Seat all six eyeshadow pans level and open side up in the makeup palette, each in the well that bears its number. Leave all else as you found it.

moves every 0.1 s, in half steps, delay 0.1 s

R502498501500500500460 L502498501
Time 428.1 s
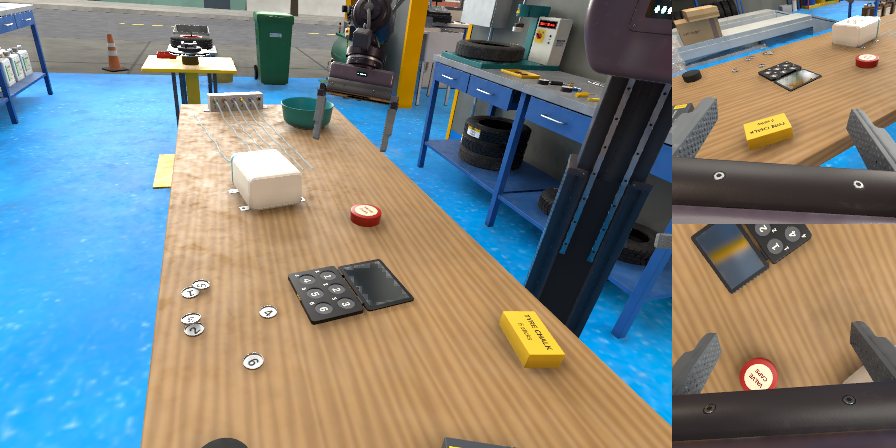C529 R512561430488591459401493513110e544446508 L618568365403513521523521595110e744507362

R497502491500502500460
R490510478497508501460
R482520458496514501500
R473528441494520500500
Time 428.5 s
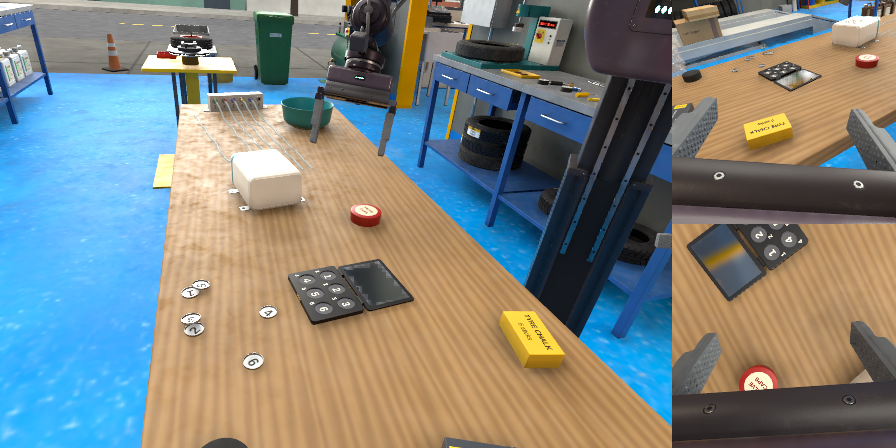C529 R510562427486590459402492518103e542448507 L618567364403513521523521595110e744507362

R466534428493524502460
R466534424493524502460 L501500503
R466534422493524502469
R466534424493526502500
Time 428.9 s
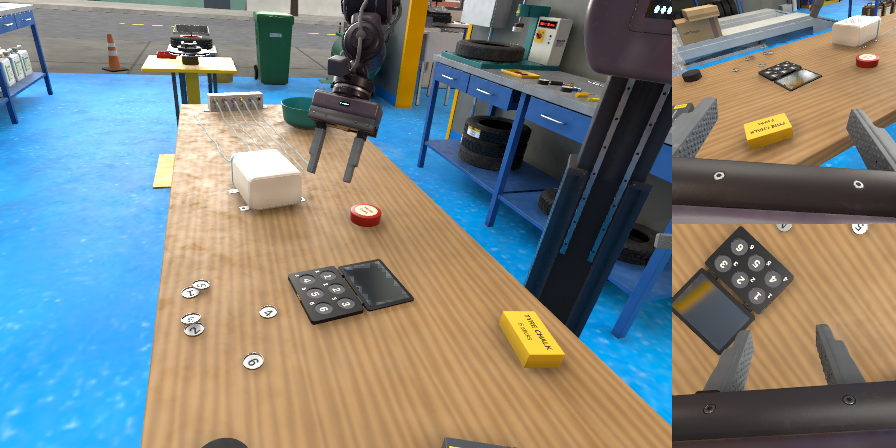C529 R502570410478588458406494535046e530462501 L618568364403513521523521595110e744507362

R466536424493526502500
R464534421493526502500
R464534421493526502500
R466536422493526502500
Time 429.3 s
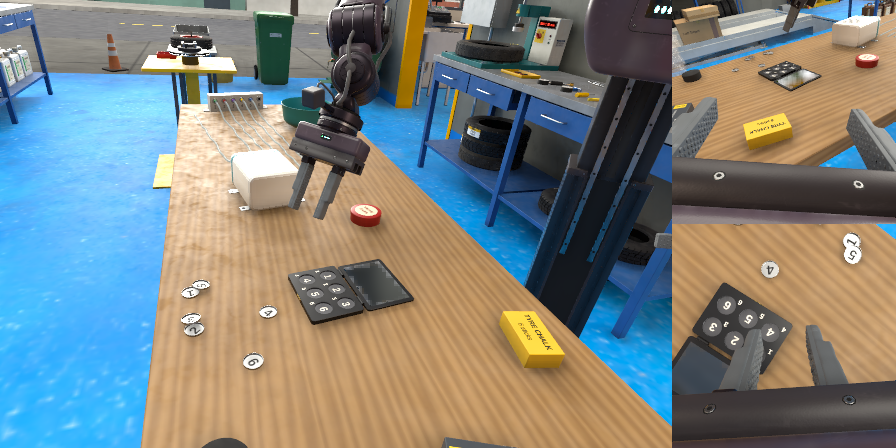C529 R494579393469586458415495553036e522481490 L618568365403513521523521595110e744507362

R466536424493526502500
R466536424493524502500
R470540431493524502500
R475548446493522502500e504552434
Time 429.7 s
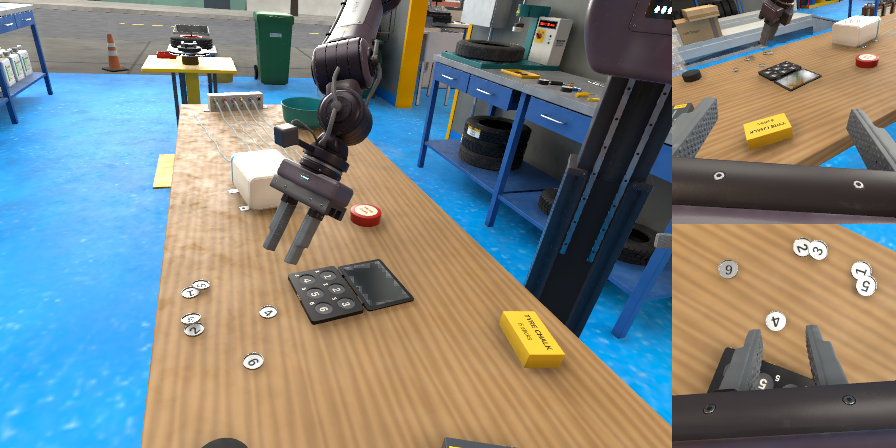C529 R486587375461583461427498568036e519498476 L618568365403513521523521595110e744507362

R485546468495518503500
R492536487497512503500
R498522499497506501500
R499508502
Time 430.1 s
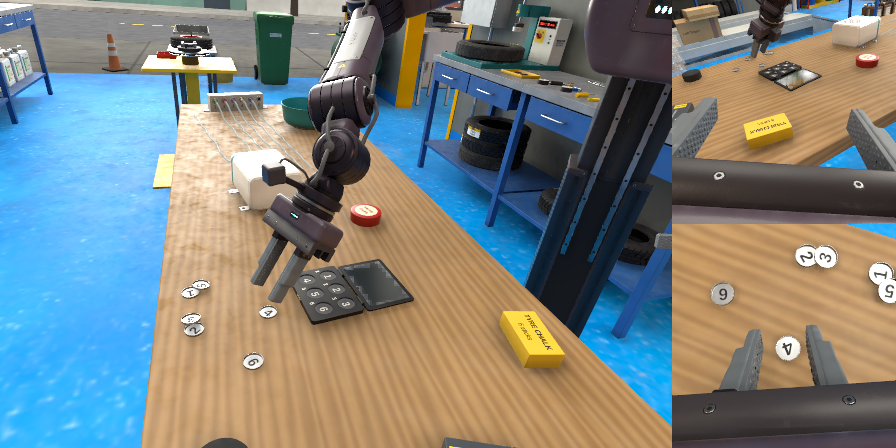C529 R483597369456582463436499576036e521507465 L618568364403513521523521595110e744506362

hold
hold
hold
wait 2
R503494503
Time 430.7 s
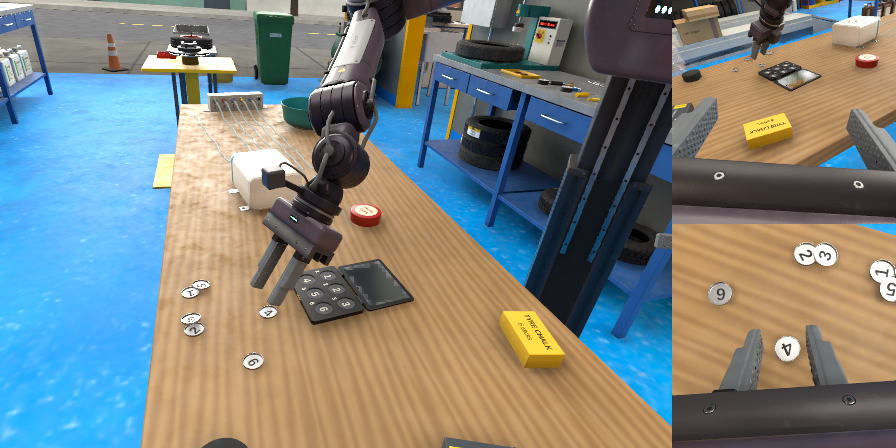C529 R483598369456582463436500577036e521508465 L618568365403513521523521595110e744506362

hold
hold
hold
R500512500
R499524502
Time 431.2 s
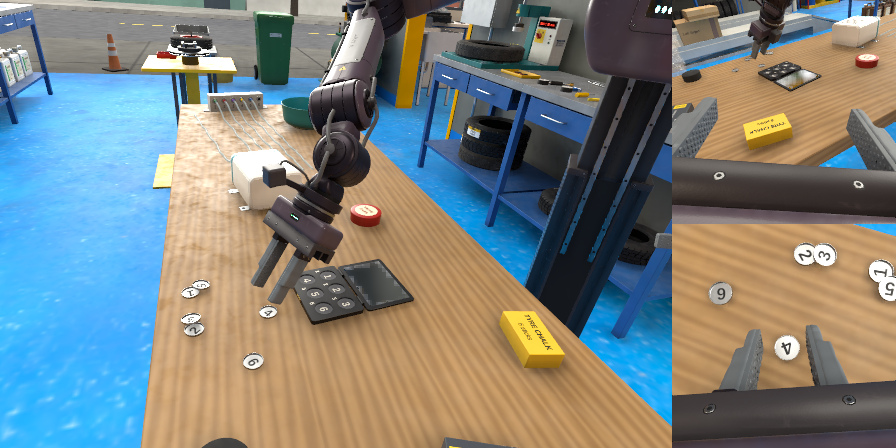C529 R483597369456582463436500577036e521508465 L618568365403513521523521595110e744506362

R501528503
R499522502
R499518502
R502514501
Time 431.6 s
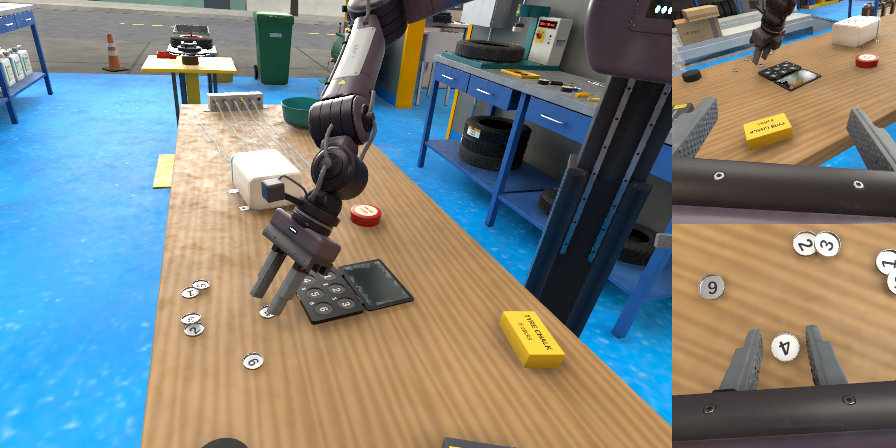C529 R483603369456582463436500577036e522510464 L618568365403513521523521595110e744506362

R504508501
hold
R501500503
R499498502500502500485
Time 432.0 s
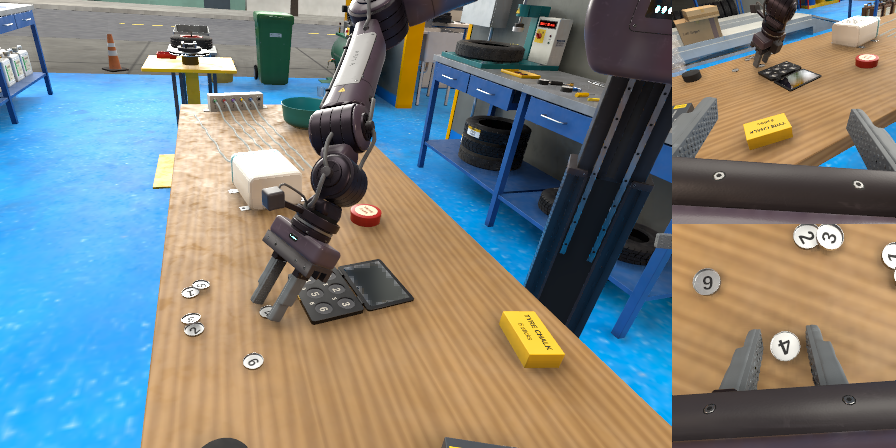C529 R483605369456582463436500577036e522511463 L618568365403513521523521595110e744506362

hold
R502498501
hold
hold
